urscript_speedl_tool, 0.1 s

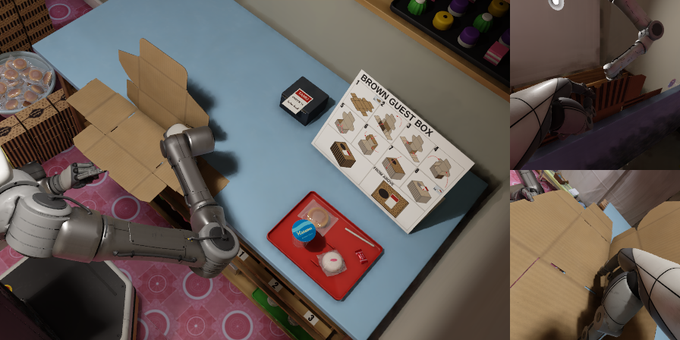R -123 1392 874, 10 99 13, -70 -2 71, 73, tips 9 -10 133, 16 112 134, 6 47 80, -11 43 71. L -371 1500 838, 96 9 26, -12 99 11, 0, tips 27 -85 102, 31 -119 131, 5 -44 70, -10 -41 64. Base. Camera 2213, 7 86 50, 100 -8 0

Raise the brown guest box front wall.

speedl(in_tool([0.013, 0.002, 0.037, 0.00, 0.00, 0.00]), a=5) # right
rq_move(75) # right
set_thumb([0.000, 0.000, 0.000]) # right
set_index([0.000, 0.000, 0.000]) # right
set_middle([0.000, 0.000, 0.000]) # right
set_ring([0.000, 0.000, 0.000]) # right
speedl(in_tool([0.001, -0.003, 0.009, 0.00, 0.00, 0.00]), a=5) # left
rq_move(255) # left
set_thumb([0.000, 0.000, 0.000]) # left
set_index([0.000, 0.000, 0.000]) # left
set_middle([0.000, 0.000, 0.000]) # left
set_ring([0.000, 0.000, 0.000]) # left
set_base([0.000, 0.000, 0.00])
